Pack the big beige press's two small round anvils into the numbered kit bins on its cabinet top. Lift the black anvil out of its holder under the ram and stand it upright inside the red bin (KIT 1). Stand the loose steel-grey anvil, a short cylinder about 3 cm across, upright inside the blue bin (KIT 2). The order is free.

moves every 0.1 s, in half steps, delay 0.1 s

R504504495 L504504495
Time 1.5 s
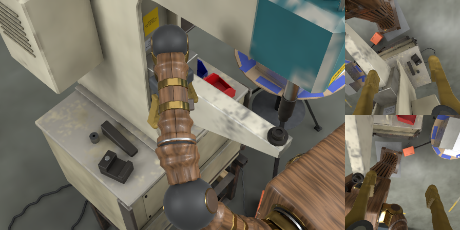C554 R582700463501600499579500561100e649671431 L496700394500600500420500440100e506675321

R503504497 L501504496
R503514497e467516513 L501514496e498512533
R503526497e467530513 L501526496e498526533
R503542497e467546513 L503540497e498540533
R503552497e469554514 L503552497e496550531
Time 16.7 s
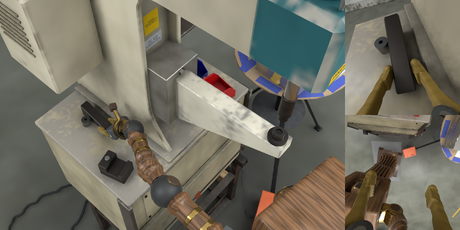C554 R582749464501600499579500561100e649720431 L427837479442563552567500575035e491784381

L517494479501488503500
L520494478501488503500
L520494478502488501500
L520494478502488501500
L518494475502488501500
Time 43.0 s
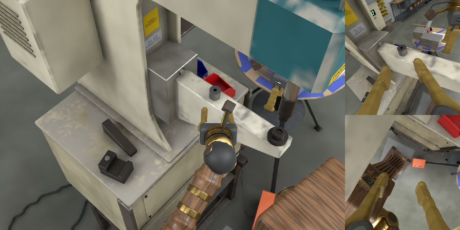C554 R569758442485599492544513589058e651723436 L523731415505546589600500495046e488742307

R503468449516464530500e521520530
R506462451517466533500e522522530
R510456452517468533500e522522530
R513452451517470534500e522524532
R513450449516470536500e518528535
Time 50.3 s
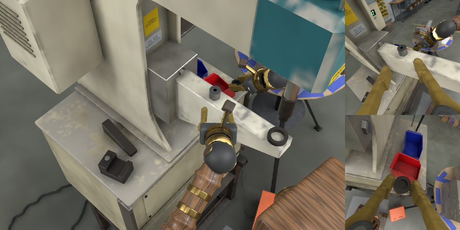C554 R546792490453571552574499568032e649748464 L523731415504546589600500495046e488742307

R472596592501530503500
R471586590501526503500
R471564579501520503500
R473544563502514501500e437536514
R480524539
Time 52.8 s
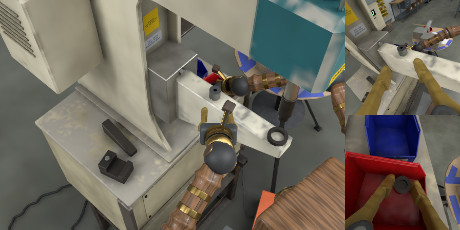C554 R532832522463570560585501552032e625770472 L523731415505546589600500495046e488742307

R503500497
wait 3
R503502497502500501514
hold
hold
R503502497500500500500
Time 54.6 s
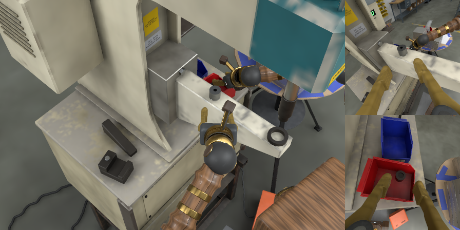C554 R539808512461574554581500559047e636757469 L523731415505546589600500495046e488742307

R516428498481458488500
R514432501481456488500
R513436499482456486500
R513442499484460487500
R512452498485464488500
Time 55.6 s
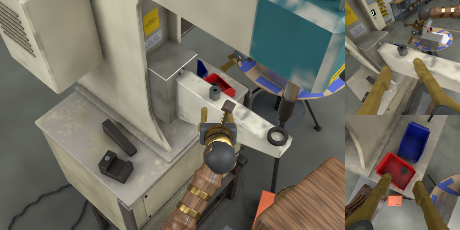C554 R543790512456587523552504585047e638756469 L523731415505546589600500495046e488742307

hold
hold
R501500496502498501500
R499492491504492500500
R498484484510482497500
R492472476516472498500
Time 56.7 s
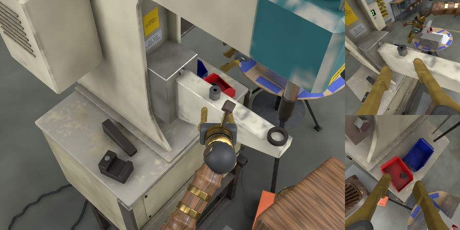C554 R539779505450584523516483597047e638752466 L523731415505546589600500495046e488742307

R481428432549420491500e474464475
R483422424556414490500e477460472
R484420421560410489500e477462472
R486418415563406486500e478462470
R488420409568402486500e478462468
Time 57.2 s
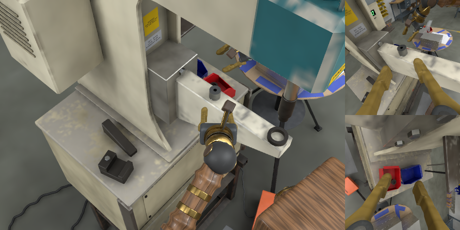C554 R535763491443579522460450577047e638744461 L523731415505546589600500495046e488742307

R490420406572402486500e482460465
R493422403574402486500e484462464
R497424400577402485500e485462462
R501430399577404485500e485464462
R502436402577406485500e485466462
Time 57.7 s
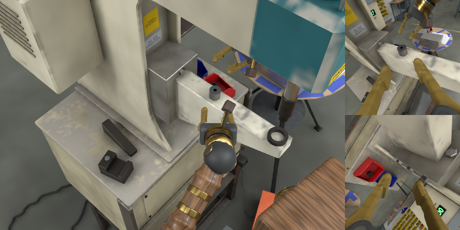C554 R533748472437575521424435503047e639735453 L523731415505546589600500495046e488742307

R503442405575410484500e487468463
R506448408573416484500e486470464
R509454411570420485500e487474467
R510460416565426487500e488476470
R511466423561432487500e488480471
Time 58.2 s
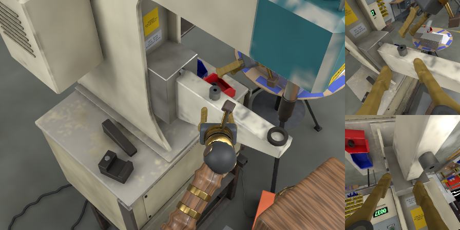C554 R533737455433572520435457438047e641729446 L523731415505546589600500495046e488742307

R510472431556440490500e489482474
R511478440549448489500e487486478
R509482450542456491500e486488481
R508488458535464492500e484492487
R507492466526474495500e484496492
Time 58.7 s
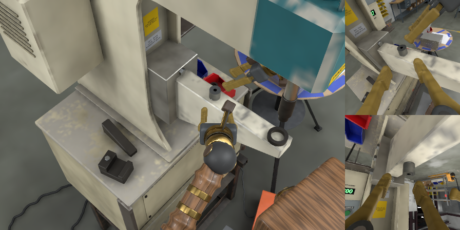C554 R534732442431570520465492407047e643724439 L523731415505546589600500495046e488742307

R505496476517482496500e482498497
R505498487
R505500493504496500500
hold
hold
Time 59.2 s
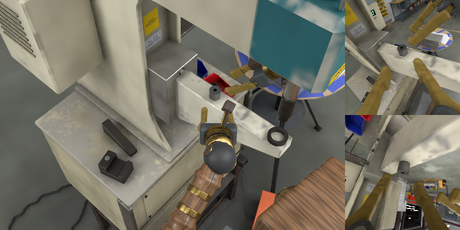C554 R535731440431569520473500404047e643723438 L523731415505546589600500495046e488742307

hold
R480522503500500500510
R458542509
R445556513
R447556514
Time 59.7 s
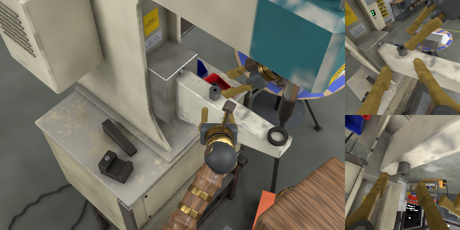C554 R531734441431569520473500404057e641724439 L524731415504546589600500495046e488742307

R460546510
R474538505
hold
R497514497
hold
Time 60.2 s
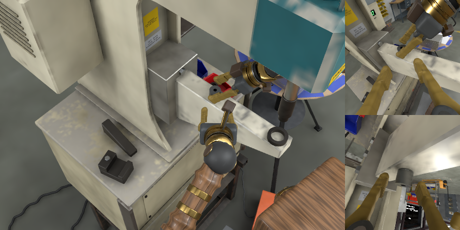C554 R524742443431569520473500404057e636725440 L523731415505546589600500495046e488742307

hold
hold
hold
R503500497500500500460
R503500497500500500460
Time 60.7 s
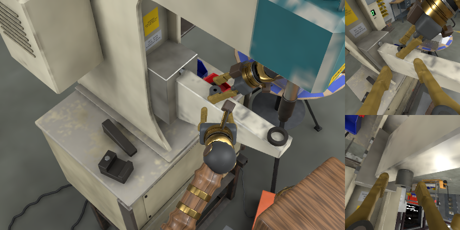C554 R524742443431569520473500404057e636725440 L523731415505546589600500495046e488742307

R503502497500500500460
R501502496500500500460
R501502496500500500490
R501502496500500500490
R503500497500500500490
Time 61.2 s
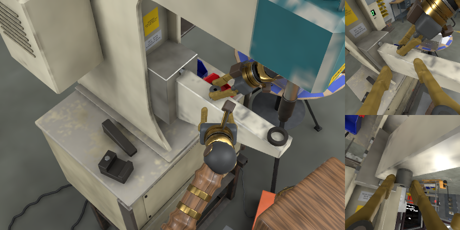C554 R524742443431570520473500404031e636725440 L523731415505546589600500495046e488742307

R506492496
R508484497
R510476495
R510478495
R509484495
hold
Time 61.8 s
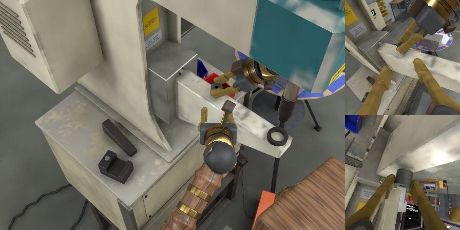C554 R525739443431570520473500404031e636725439 L523731415505546589600500495046e488742307

hold
hold
R517498507
R531500519498502499500
R535508548498506499500
R528522576498510499500
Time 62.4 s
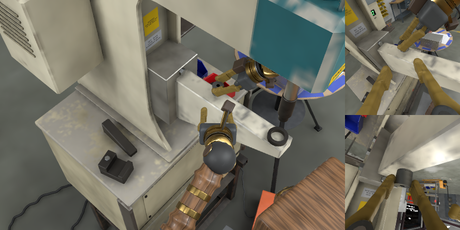C554 R526738444431570520473500404031e637725440 L523731415505546589600500495046e488742307

R513534602498514499500
R501546617498516499500e475538546
R495556623499518497500e466540547
R494562620499520497500
R491570615501520498500
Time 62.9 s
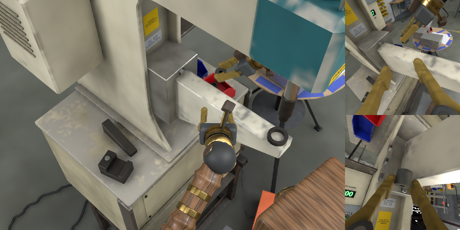C554 R529744463434571524464498407031e639730447 L523731415505546589600500495046e488742307

R490578608501522498500
R486586602501522498500
R485592597499524497500
R486598591499524497500
R489602588501524498500
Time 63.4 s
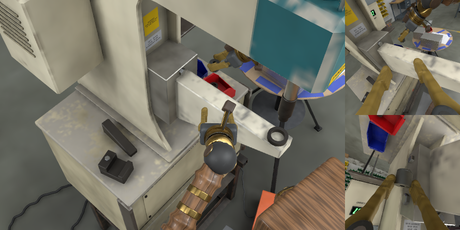C554 R526760486439572533451499413031e635735453 L523731415504546589600500495046e488742307

R492604585502524501500e447548531
R494606581502524501500e447552531
R496608580504524501500e447556531
R498608581504522501500e446556528
R498608581505522504500e444558527
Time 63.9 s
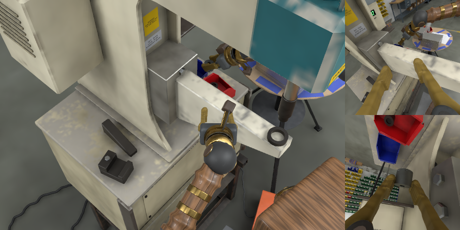C554 R524783506447572544436499423031e627744459 L523731415504546589600500495046e488742307

R498606581505520504500
R493598579505520504500
R487586577504516501500
R480566567504512501500
R478546551504508501500
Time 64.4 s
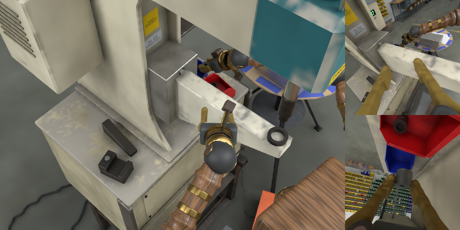C554 R522803523452571552426499432031e618754463 L523731415504546589600500495046e488742307

R486526531
R494510510
hold
hold
R504498495500500500500
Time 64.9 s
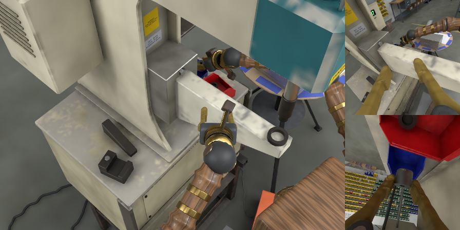C554 R519807529453570554425500434031e614758463 L523731415504546589600500495046e488742307

hold
R504500495
hold
hold
R505498493
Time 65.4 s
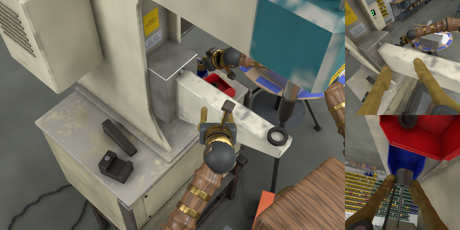C554 R519807529453570553425500434031e614758464 L523731415505546589600500495046e488742307

R503496493
hold
hold
hold
hold
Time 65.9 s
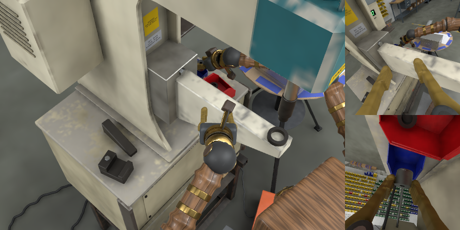C554 R519807529453570553425500434031e614758463 L523731415505546589600500495046e488742307

hold
R494522510502500501500
R482546525
R473576537
R470588538
R479588526
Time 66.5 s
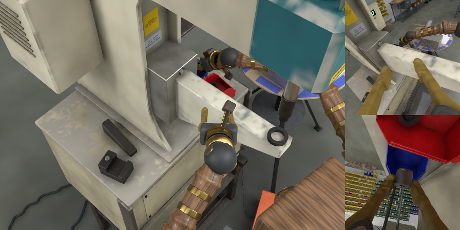C554 R516812533453570554425500434031e609764464 L523731415504546589600500495046e488742307

R489578513504500501500
R499564502
R504552495
R505540493
R506534491
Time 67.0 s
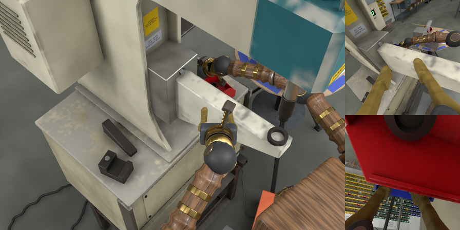C554 R512828538453569554425500434031e602778464 L523731415504546589600500495046e488742307

R506526490
R509518488
R509508488
hold
hold
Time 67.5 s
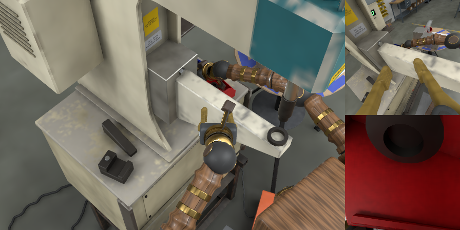C554 R512833538452569554425500434031e601779464 L523731415505546589600500495046e488742307

hold
R508498490
hold
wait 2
R509498488
hold
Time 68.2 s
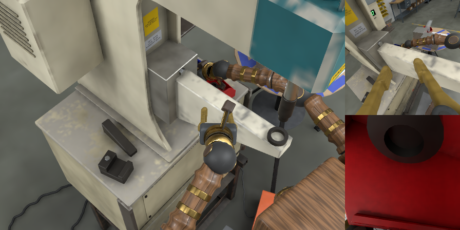C554 R512833538453569554425500434031e601779464 L523731415505546589600500495046e488742307

hold
hold
R509498488502500501513
hold
hold
R506500490
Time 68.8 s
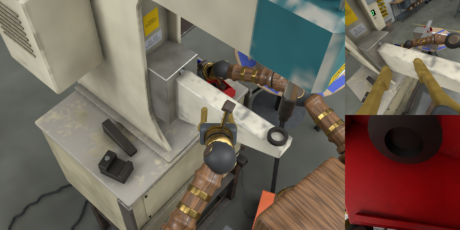C554 R512832538452569554425500434043e601779464 L523731415505546589600500495046e488742307

hold
R506494490500500500500
R506484490
R509460488
R512432485
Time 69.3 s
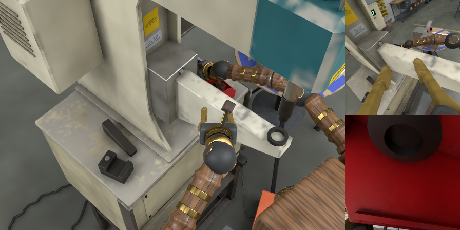C554 R512832538452569554425500434044e601779464 L523731415505546589600500495046e488742307

R520408476
R530396462
R542396454
R549402446
R548418448e545442494
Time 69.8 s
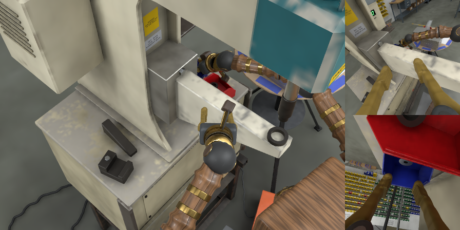C554 R516813534452569554425500434044e610761463 L523731415505546589600500495046e488742307

R542434452e536460497
R531456465
R520476478
hold
hold
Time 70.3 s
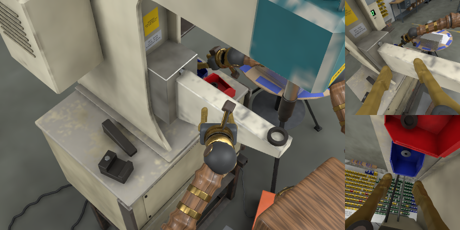C554 R522802527452569554425500434044e618753462 L523731415505546589600500495046e488742307

hold
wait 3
R503502497
hold
hold
R504502495
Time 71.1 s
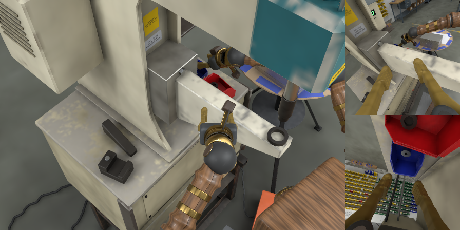C554 R522802527452569554425500434044e618753462 L523731415505546589600500495046e488742307

hold
hold
hold
hold
hold
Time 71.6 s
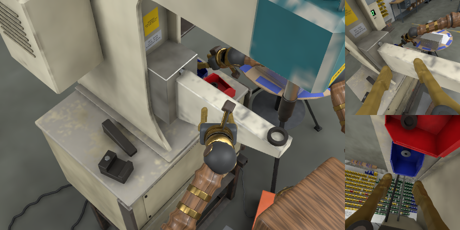C554 R522802527452569554425500434044e618753462 L523731415505546589600500495046e488742307

hold
hold
hold
hold
hold
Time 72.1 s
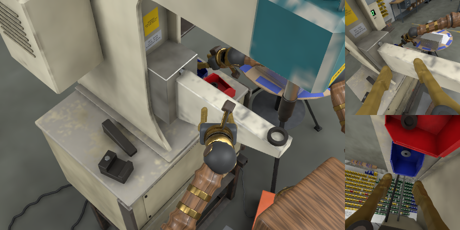C554 R522802527452569554425500434044e618753462 L523731415505546589600500495046e488742307

done
